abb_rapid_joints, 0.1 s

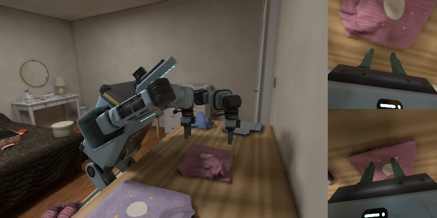R joints 153 -5 -105 97 -61 70 93, 376 104 928, 1 1 -100, -1 100 1, 45. L joints 131 19 -92 70 97 -93 -127, 611 108 930, 1 0 -100, -1 100 0, 46. Torso joints 332. Base. Camera 690 -850 1333, -42 87 -24, 90 43 -4
T_ROB_R: MoveAbsJ [152.5,-5.2,-105.4,97.1,-60.7,70.2,92.7], vmax, fine, tool0;
T_ROB_R: g_MoveTo 44.9;
T_ROB_L: MoveAbsJ [131.3,18.6,-92.4,70.5,97.5,-93.4,-127.5], vmax, fine, tool0;
T_ROB_L: g_MoveTo 46.1;
Set_torso [332.3];
Set_base [0.0,0.0,0.0];

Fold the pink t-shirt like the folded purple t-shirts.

T_ROB_L: MoveAbsJ [131.3,18.6,-92.4,70.4,97.5,-93.4,-127.5], vmax, fine, tool0;
Set_base [-0.3,32.2,0.0];
